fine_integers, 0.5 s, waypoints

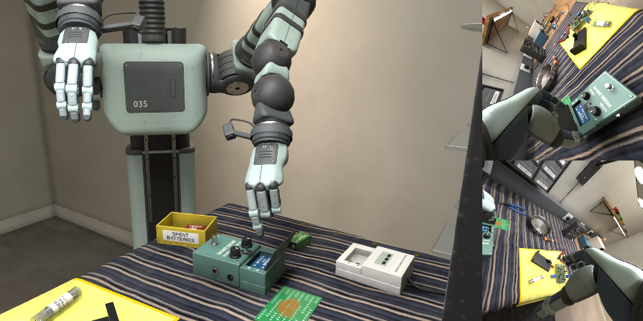R 555 -68 265, 0 0 -100, 100 0 0, 81, tips 13 -10 103, 18 89 104, 3 90 105, -11 90 102. L 604 182 93, 1 13 -99, -90 43 5, 34, tips 13 -7 104, 13 -71 105, 5 -36 62, -8 -34 55. Camera 1171 50 348, -95 16 -26, 17 99 0
55461,-6835,26500,22189,22177,-6,8060,1251,-1033,10330,1776,8897,10428,329,8961,10529,-1056,8988,10218,60384,18180,9264,-16341,25899,1614,3375,1278,-741,10427,1296,-7108,10539,549,-3643,6245,-827,-3362,5490

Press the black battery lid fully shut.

55502,-6835,26458,22194,22192,-17,8060,1251,-1032,10330,1776,8897,10428,329,8961,10529,-1056,8988,10219,59390,15226,9578,-23251,20018,288,3390,1263,-729,10506,1290,-7113,10535,550,-3645,6256,-826,-3362,5500
